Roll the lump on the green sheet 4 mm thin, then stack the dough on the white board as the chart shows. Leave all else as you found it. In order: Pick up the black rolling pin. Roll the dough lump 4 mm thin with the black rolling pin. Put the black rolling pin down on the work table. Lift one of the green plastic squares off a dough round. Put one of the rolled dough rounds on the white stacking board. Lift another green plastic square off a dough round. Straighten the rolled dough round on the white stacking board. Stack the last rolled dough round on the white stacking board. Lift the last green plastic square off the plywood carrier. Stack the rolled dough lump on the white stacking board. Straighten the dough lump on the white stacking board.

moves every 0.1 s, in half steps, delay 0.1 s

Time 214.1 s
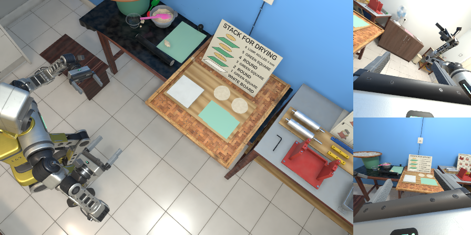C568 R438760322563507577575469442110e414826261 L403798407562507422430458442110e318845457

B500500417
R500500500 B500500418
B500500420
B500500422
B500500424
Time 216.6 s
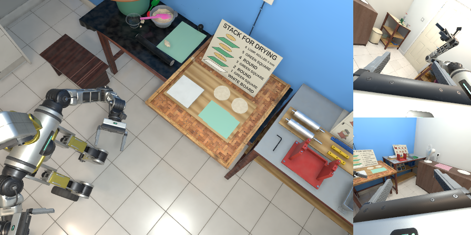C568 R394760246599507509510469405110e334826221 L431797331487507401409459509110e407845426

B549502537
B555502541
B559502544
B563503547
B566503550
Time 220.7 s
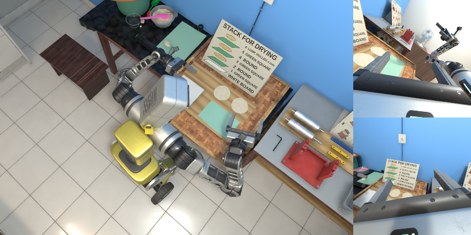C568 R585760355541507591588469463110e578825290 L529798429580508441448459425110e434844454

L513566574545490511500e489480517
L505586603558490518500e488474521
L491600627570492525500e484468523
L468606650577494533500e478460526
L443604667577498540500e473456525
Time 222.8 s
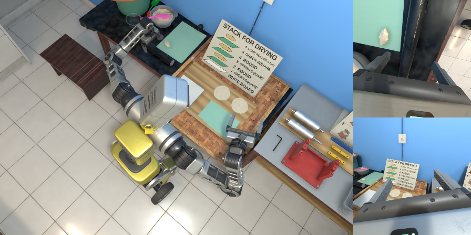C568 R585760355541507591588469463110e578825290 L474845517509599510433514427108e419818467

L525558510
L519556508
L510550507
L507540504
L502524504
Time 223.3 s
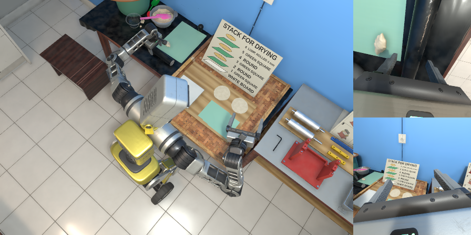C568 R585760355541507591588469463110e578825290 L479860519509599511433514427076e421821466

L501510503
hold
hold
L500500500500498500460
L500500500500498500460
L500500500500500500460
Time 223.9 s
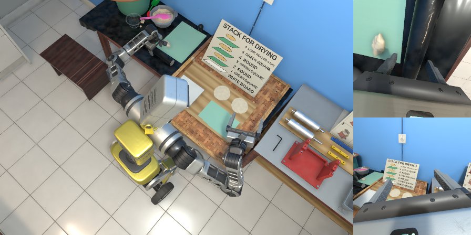C568 R585760355541507591588469463110e578825290 L479862520509599511434515427065e422822466

L500500500500500500490
L500500500500500500490
L500500500500500500490
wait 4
L507480504
L517462514
L540458537500498500500
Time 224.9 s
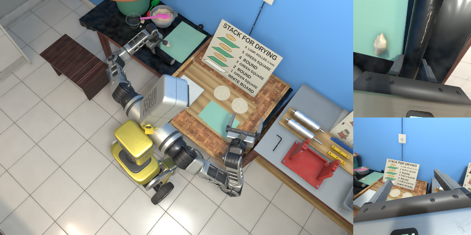C568 R585760355541507591588469463110e578825290 L480860521509599511434514426044e423822466

L558468556
L567482562500498500500
L564498558503496499500
L546510543
L525516524
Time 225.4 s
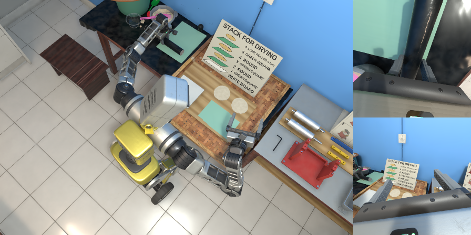C568 R585760355541507591588469463110e578825290 L496855535509599510436514425044e446815472

L509522511
L503528502
L500528500
L498526499
L498510499
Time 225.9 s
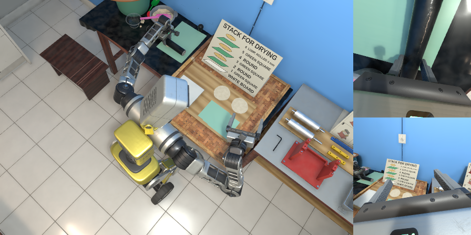C568 R585760355541507591588469463110e578825290 L498860537510599512436516425044e452814471

L497496498
L498494499
hold
hold
hold
L497492498
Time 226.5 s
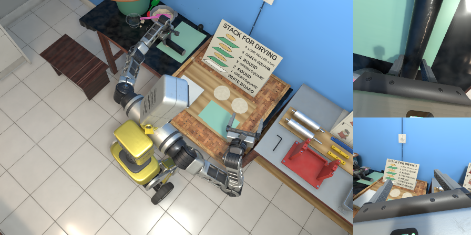C568 R585760355541507591588469463110e578825290 L497860537509599511436515425044e452814472

L496488495
L491492492
L489500488e485518497
L491510492e491518496
L498520496
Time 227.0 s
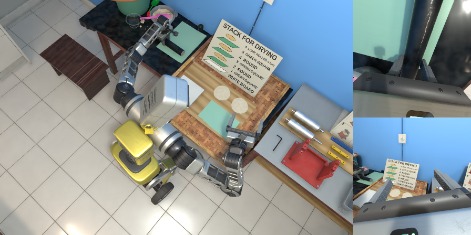C568 R585760355541507591588469463110e578825290 L496859535509599511436515425044e448816471

L500524500
L500524500
L498508499
L500490500
L504484505
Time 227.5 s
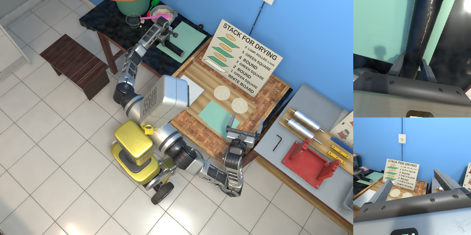C568 R585760355541507591588469463110e578825290 L495861535510599512436515425044e448818471

L510484510
L516490516
L518498520
L512510515
L504518505
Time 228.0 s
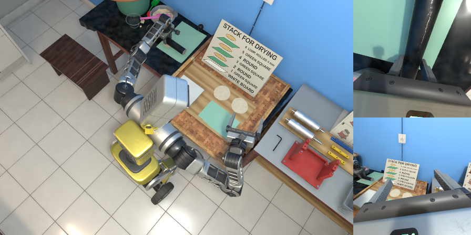C568 R585760355541507591588469463110e578825290 L499859538509599511436514425044e454813472

L500524500
L498526499
L498510499
L497492498
L497490498
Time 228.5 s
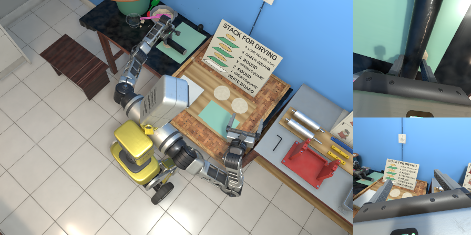C568 R585760355541507591588469463110e578825290 L499861539510599512436515425044e456813471

hold
L500496500
hold
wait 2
L494494494
L488492485
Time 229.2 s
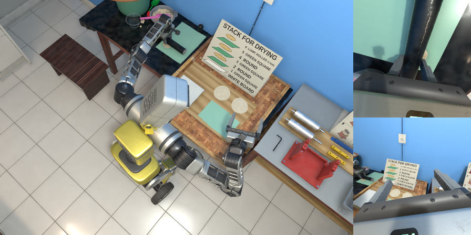C568 R585760355541507591588469463110e578825290 L499860539509599511436515425044e455812471

L478496475
L472500469
L480506477
L492510490
L501508498
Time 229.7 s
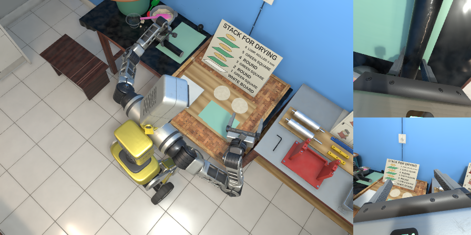C568 R585760355541507591588469463110e578825290 L494859533509599512436515425044e444818471

L500504500
L501504503
L501506503
L502516501
L500522500
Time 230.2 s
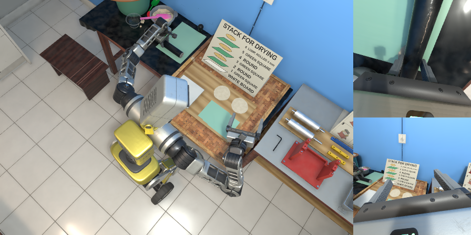C568 R585760355541507591588469463110e578825290 L494861533510599511436515425044e444818471

L500506500
L500490500
L504484505
L506486509
L509492511
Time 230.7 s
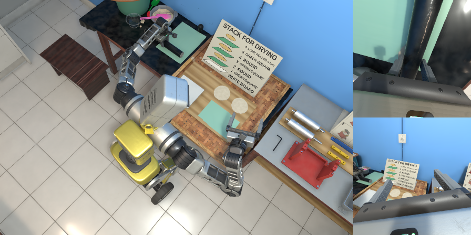C568 R585760355541507591588469463110e578825290 L494860533509599511436515425044e445818471

L511500512
L509504508
L503512502
L500520500
L500526500
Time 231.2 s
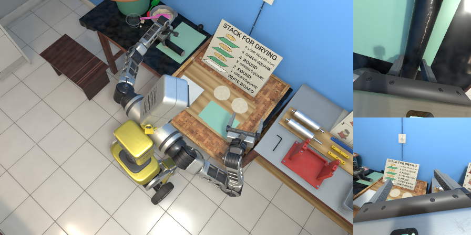C568 R585760355541507591588469463110e578825290 L496861536509599511436515425044e449816471

L498514499
L498502499
L498500499
hold
hold
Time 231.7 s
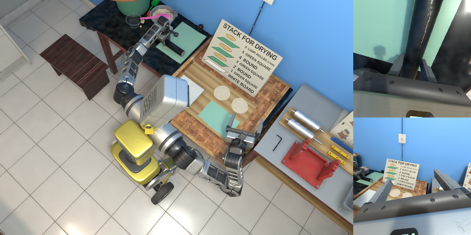C568 R585760355541507591588469463110e578826290 L496861536510599512436515425044e449816471

hold
L500502500499500502532
hold
L500502500
hold
L498492499499500497509
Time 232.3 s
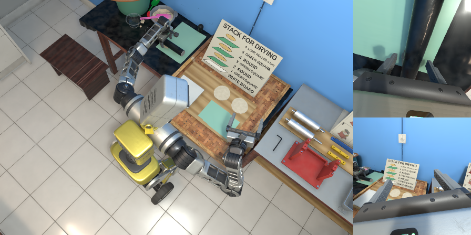C568 R585760355541507591588469463110e578825290 L496861536509599511436514425076e450816471

L499478497501498496500e493504500
L499464497501490488504
L504450498500482476500
L504446501500474464503
L509450501500466454500
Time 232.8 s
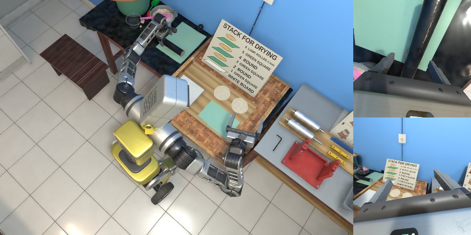C568 R585760355541507591588469463110e578825290 L497852535521597513446523419092e445816471

L511462505499462448504
L513472509500462447500
L515480510500462447504e457546474
L512482511500462447500e464552468
L512488511500462450500e470554463
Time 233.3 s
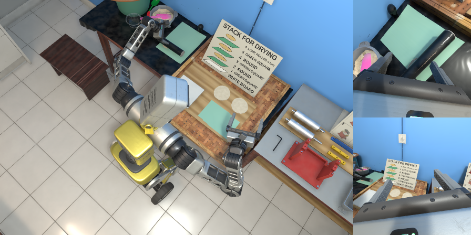C568 R585760355541507591588469463110e578825290 L500843537558577527494537407100e431825467

L509494511500462450500e476558457
L508502510501462448500
L507510512501462448500
L505514511500462447500
L503516509500462447500
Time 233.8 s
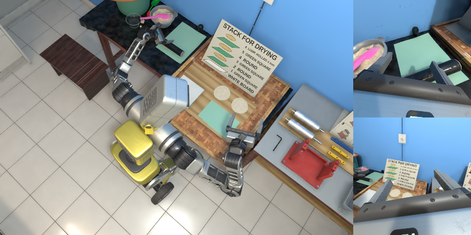C568 R585760355541507591588469463110e578825290 L502843540573543552544528415100e426842455

L500518510501464452500
L499518509500466457500
L500520507502474465500
L501526506502484479500
L501526506500492490500
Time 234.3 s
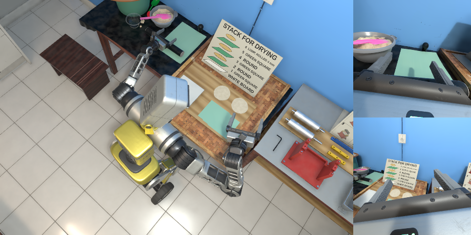C568 R585760355541507591588469463110e578825290 L502848542566514573574504433100e434856439

L501520503499496494500
L502514501499498497500
hold
hold
hold
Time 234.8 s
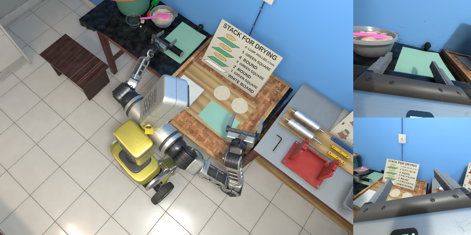C568 R585760355541507591588469463110e578825290 L502852543565512575576500435100e436858437

hold
hold
hold
hold
hold
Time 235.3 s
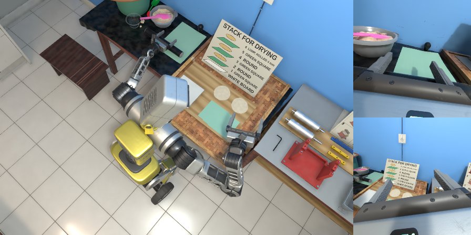C568 R585760355541507591588469463110e578825290 L502852543565512575576500435100e436858437

hold
hold
hold
hold
hold
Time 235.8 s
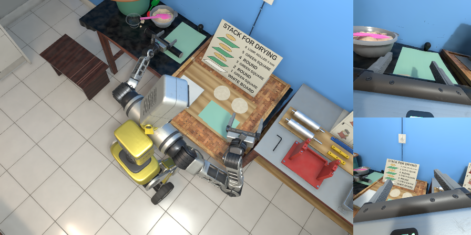C568 R585760355541507591588469463110e578825290 L502852543565512575576500435100e436858437

hold
hold
hold
hold
hold
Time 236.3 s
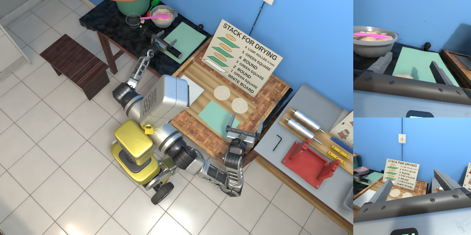C568 R585760355541507591588469463110e578825290 L502852543565512575576500435100e436858437

hold
hold
hold
hold
hold
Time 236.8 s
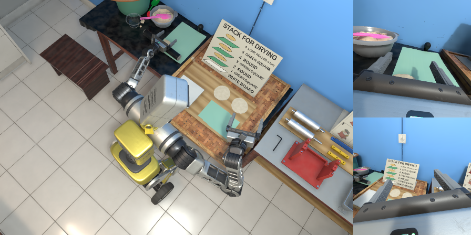C568 R585760355541507591588469463110e578825290 L502852543565512575576500435100e436858437

hold
hold
hold
hold
hold
